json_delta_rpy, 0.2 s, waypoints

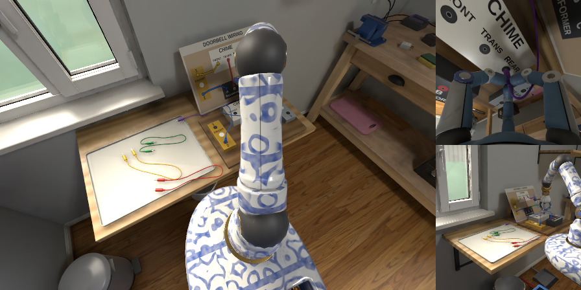R 544 -266 928, 6 -14 -99, 50 -85 16, 8, tips 0 -13 129, 10 6 128, -10 6 128. Base. Camera 6 125 1539, 51 -19 -84, -35 -94 0

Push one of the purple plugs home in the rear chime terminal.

{"arm": {"position": {"x": 1.2, "y": -0.9, "z": -3.5}, "rotation": {"roll": 6.0, "pitch": 3.1, "yaw": 0.4}, "grip": 0.15, "thumb": {"thumb_x": 0.0, "thumb_y": -5.3, "thumb_z": 3.4}, "index": {"index_x": 6.0, "index_y": 2.9, "index_z": 4.3}, "middle": {"middle_x": -6.3, "middle_y": 4.1, "middle_z": 4.8}}, "base": {"forward": -0.1, "left": -0.1, "turn_left": 0.0}}
